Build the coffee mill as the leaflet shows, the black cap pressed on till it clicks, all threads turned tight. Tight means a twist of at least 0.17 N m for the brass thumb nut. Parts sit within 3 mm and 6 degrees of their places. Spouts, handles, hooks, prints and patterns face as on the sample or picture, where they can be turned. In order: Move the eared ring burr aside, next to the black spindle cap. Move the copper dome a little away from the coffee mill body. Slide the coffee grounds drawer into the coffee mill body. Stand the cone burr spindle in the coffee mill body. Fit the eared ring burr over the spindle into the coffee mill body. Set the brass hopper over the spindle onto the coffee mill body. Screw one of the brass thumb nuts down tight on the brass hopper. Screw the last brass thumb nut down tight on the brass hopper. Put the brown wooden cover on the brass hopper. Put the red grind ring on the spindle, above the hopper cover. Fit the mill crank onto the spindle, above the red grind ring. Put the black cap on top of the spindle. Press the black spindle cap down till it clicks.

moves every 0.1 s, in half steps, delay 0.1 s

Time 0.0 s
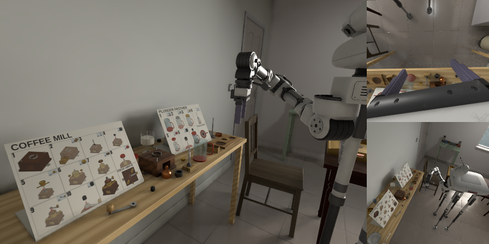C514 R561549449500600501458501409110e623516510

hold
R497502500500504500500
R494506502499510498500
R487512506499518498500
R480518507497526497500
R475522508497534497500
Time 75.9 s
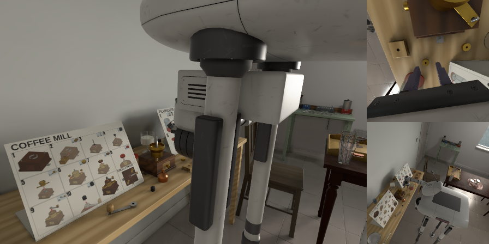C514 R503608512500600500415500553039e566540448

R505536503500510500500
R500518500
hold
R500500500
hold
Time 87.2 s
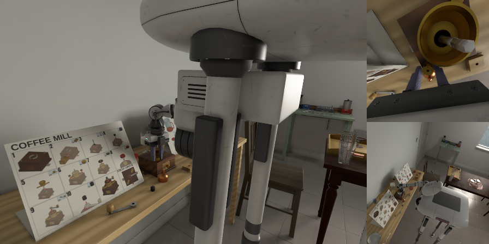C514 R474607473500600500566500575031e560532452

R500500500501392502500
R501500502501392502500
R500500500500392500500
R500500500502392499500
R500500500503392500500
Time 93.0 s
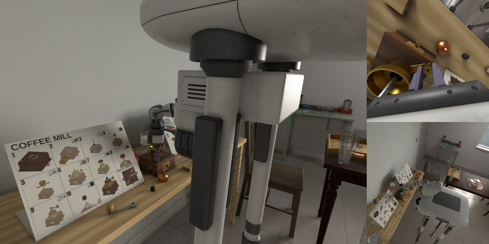C514 R474607473500600500517500401023e558525451

R500500500
hold
R500500500500492500500
R500500500500454500500
R500500500500414500500
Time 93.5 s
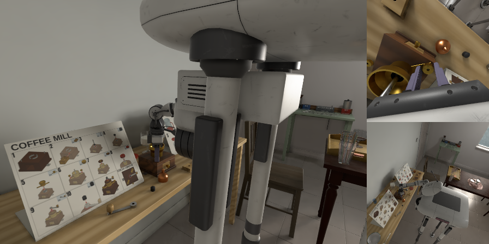C514 R474607473500600500517500401032e558525451

R500500500500394500500
R501500502501392502500
R501500502503392500500
R502500499503392500500
R499500498500390500500
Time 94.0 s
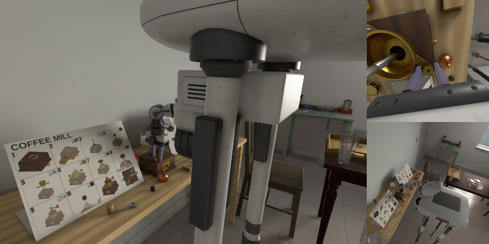C514 R474607473500600500589500454032e559528451

R500500500500392500500
R500500500501392502500e506518500
R500500500501392502500
R500500500501392502500
R500500500503392500500
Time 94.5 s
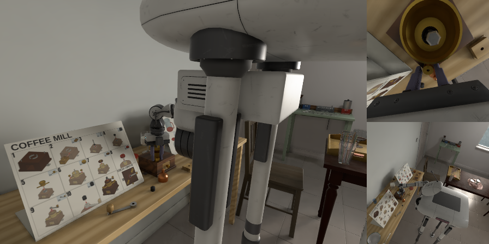C514 R474607473500600500586501551032e560532452

R500500500503390500500
R500500500500390500500
R500500500500392500500
R500500500501392502500
R500500500501392502500
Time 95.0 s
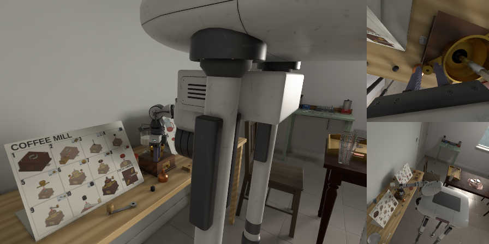C514 R474607473500600500502500600032e560534452

R501500502502392499500
R500500500502392499500e501512502
R500500500501392502500
R500500500501392502500
R500500500500390500500
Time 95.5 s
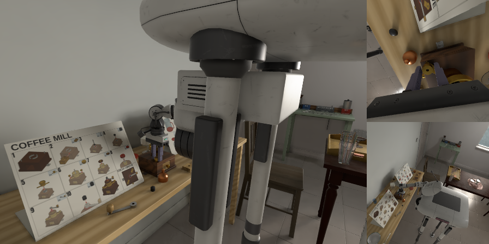C514 R474607473500600500416500554032e561537452

R500500500500390500500
R500500500501392502500
R500500500501392502500
R500500500502392499500
R500500500502392499500
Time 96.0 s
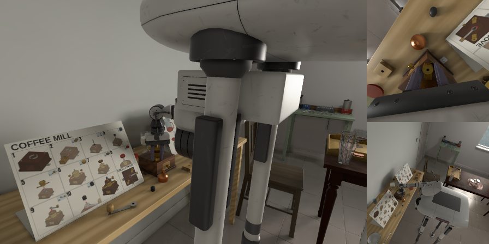C514 R474607473499600500410499457032e561538452

R500500500501398502500
R500500500501436502500
R500500500500478500500
hold
R500500500500500500500
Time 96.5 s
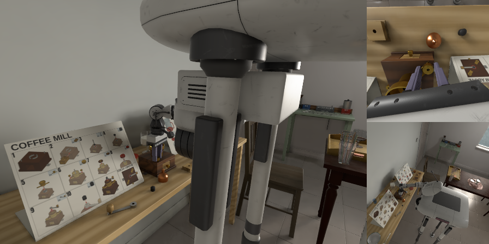C514 R474607473500600500458500409032e561539452

R500500500500500500487
hold
hold
hold
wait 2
R501500502500508500500
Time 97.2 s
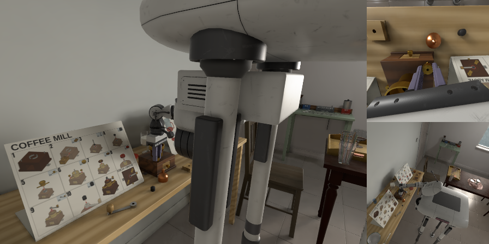C514 R474607473500600499458499409024e561539452

R501500502500546500500
R500500500500586500500e500504500
R500500500499604498500
R500500500499608498500
R500500500499610498500
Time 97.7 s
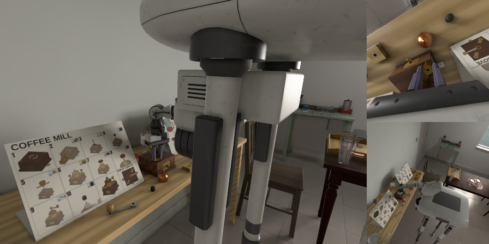C514 R474607473500600500418500443024e561539452

R500500500499610498500
R500500500497608500500
R500500500500608500500
R500500500500608500500
R500500500499608498500
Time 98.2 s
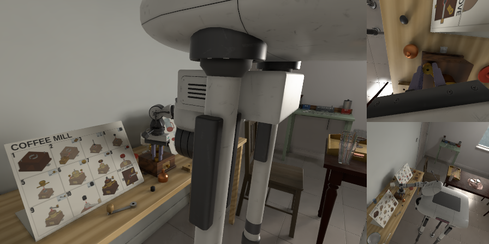C514 R474607473500600500408500540024e561536452

R498500501497608500500e500498500
R498500501498610501500
R498500501500610500500
R498500501499608498500
R498500501499608498500
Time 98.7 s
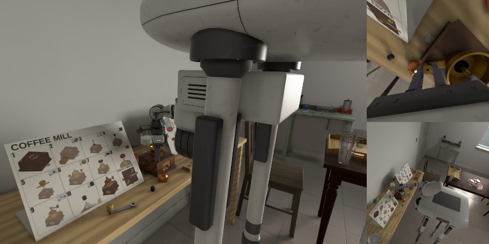C514 R474607473500600500486500599024e561534451

R498500501499608498500e498498501
R498500501497608500500
R498500501498610501500
R498500501500610500500
R498500501499608498500
